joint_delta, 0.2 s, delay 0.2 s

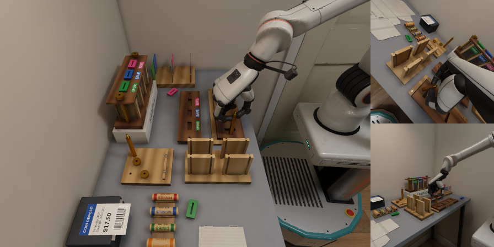R joints -13 -7 122 -6 45 -22, 504 136 102, -18 -5 -98, 92 33 -19, 2, tips 25 50 154, 26 82 157, 9 64 89, -14 60 80, -31 59 73. Torso joints 377. Base. Camera 610 645 620, 9 -67 -73, -100 -9 -3

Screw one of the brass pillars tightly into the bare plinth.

R436493506266544954498t500511496i502488494m500500500r500501499l501500500 B500500500
